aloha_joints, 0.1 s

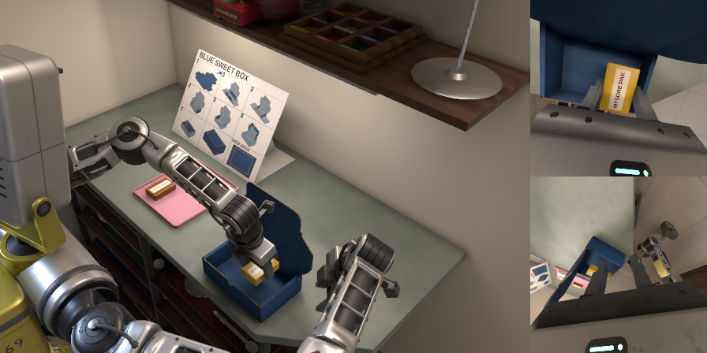R joints 106 70 -102 90 -61 86 -117, 439 -333 160, -2 42 -91, -70 -65 -29, 40. L joints 106 -16 -109 71 -83 73 -93, 435 -152 98, 26 0 -97, 1 -100 0, 50. Torso joints 328. Base. Camera -79 -704 983, 54 56 -63, 72 -69 0
[1.844, -0.283, -1.896, 1.236, -1.446, 1.266, -1.631, 0.45, 1.854, 1.230, -1.780, 1.571, -1.057, 1.501, -2.044, 0.36, 0.328, 0.000, 0.000, 0.000]

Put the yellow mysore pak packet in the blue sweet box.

[1.771, -0.304, -1.951, 1.200, -1.489, 1.214, -1.628, 0.42, 1.854, 1.231, -1.779, 1.572, -1.058, 1.501, -2.044, 0.36, 0.328, 0.000, 0.000, 0.000]
